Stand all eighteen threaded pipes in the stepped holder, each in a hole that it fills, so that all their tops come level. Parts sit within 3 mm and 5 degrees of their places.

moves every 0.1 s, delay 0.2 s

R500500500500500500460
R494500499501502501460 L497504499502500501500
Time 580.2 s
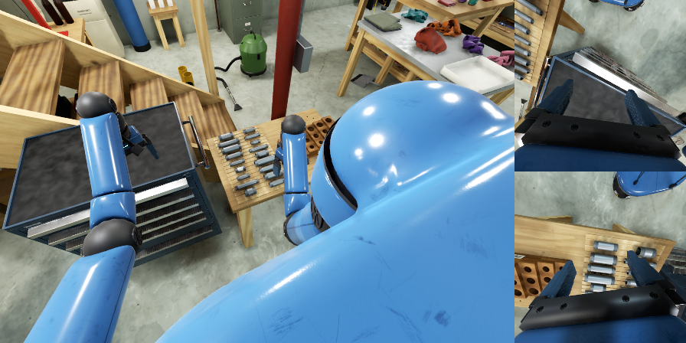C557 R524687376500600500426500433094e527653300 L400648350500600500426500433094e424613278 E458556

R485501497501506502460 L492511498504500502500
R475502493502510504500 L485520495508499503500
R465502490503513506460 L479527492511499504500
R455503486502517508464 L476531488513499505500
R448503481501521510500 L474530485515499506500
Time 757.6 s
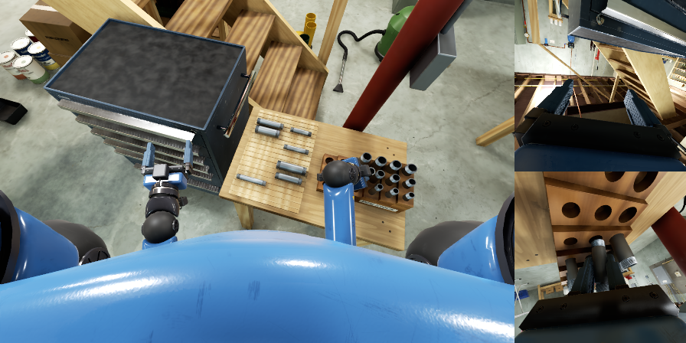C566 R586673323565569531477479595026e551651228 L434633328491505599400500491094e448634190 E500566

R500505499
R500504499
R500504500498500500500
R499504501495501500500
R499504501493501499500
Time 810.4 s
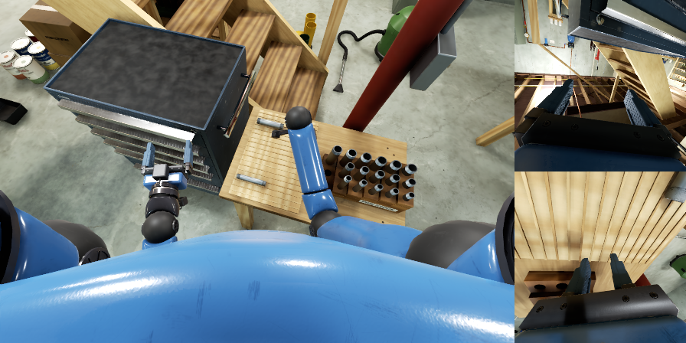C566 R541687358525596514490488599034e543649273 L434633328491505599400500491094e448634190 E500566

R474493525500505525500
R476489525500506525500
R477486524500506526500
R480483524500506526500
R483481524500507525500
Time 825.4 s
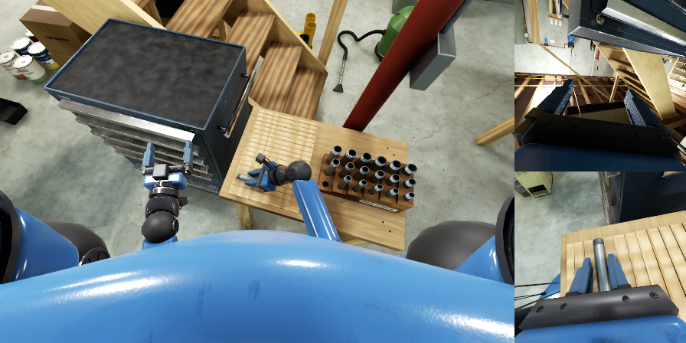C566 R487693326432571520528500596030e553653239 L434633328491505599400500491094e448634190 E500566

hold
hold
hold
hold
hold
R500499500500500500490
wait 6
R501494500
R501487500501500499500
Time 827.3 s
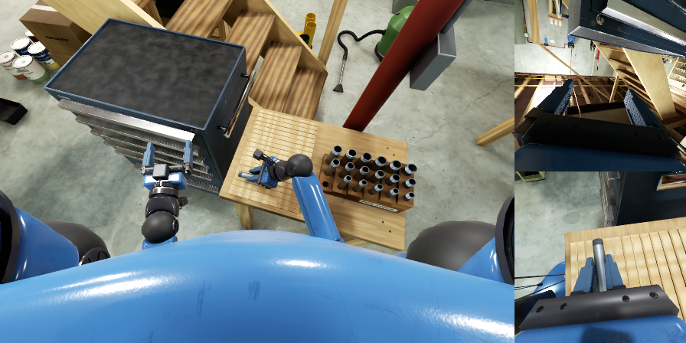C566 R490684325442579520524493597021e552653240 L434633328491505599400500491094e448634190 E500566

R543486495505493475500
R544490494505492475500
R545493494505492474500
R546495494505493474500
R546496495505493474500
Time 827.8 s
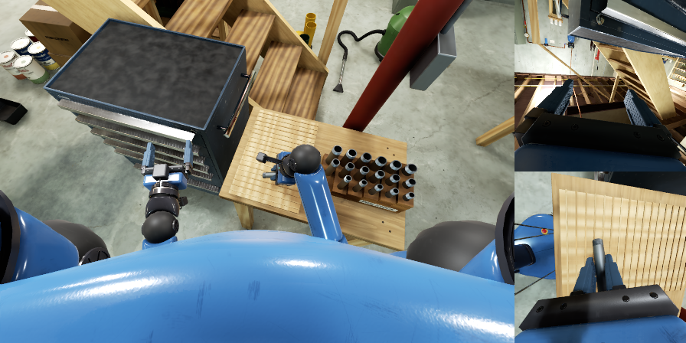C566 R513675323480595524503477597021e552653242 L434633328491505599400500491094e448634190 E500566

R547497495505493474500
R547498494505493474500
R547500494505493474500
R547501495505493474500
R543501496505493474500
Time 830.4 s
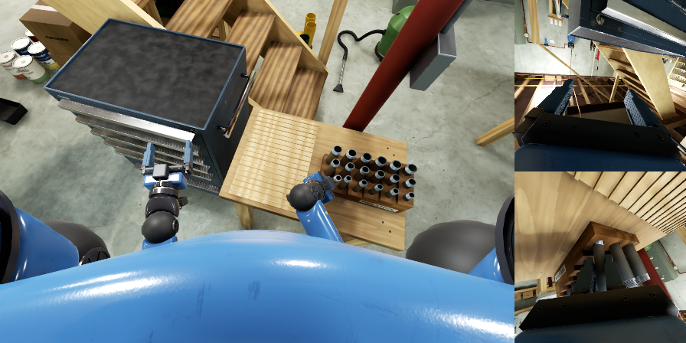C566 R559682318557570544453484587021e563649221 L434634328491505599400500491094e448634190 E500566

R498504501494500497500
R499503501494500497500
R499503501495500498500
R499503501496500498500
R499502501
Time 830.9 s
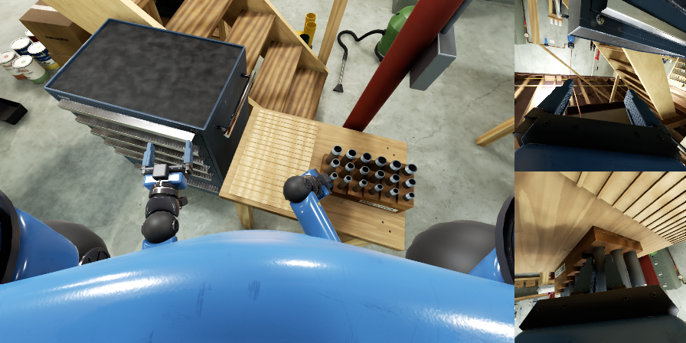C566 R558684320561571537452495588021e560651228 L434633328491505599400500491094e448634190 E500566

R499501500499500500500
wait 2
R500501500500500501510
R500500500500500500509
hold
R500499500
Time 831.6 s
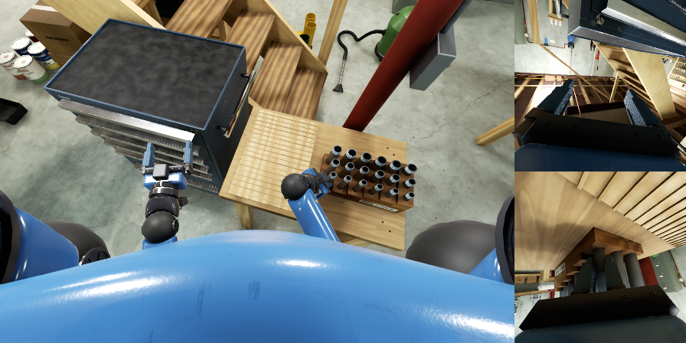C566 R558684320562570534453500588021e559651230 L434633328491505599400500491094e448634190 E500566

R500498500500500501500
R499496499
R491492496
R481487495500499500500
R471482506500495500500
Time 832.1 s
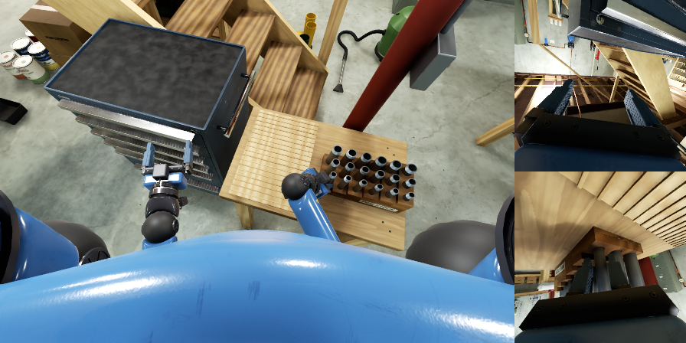C566 R558684320562571534452500588030e559651230 L434633328491505599400500491094e448634190 E500566

R465478521500491500500
R464479539500487500500
R467483550499484500515
R475488546500485500500
R484492534500489500500
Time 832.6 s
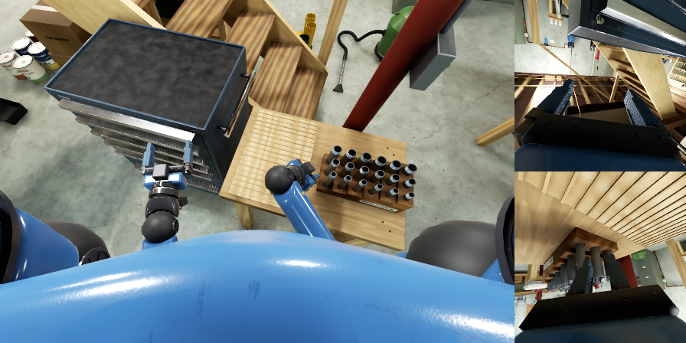C566 R542674328557571542441500581030e554653241 L434633328491505599400500491094e448634191 E500566

R493495517500494500500
R498498505
hold
hold
hold
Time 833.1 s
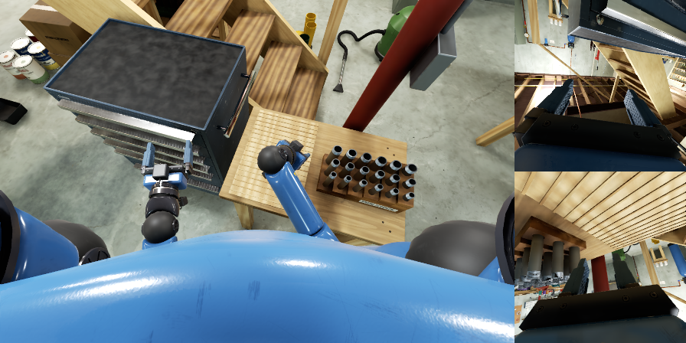C566 R534670343550571550429500570045e547653251 L434633328491505599400500491094e448634190 E500566

hold
hold
hold
hold
hold
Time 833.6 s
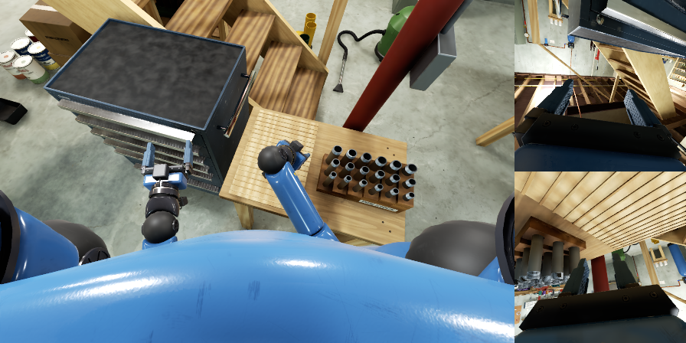C566 R534670343550571550429500570045e547653250 L434634328491505599400500491094e448634190 E500566

hold
hold
hold
hold
hold
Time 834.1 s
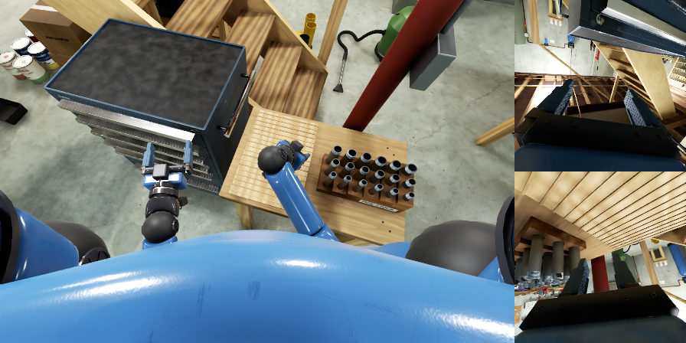C566 R534670343550571550429500570045e547653251 L434633328491505599400500491094e448634190 E500566

done
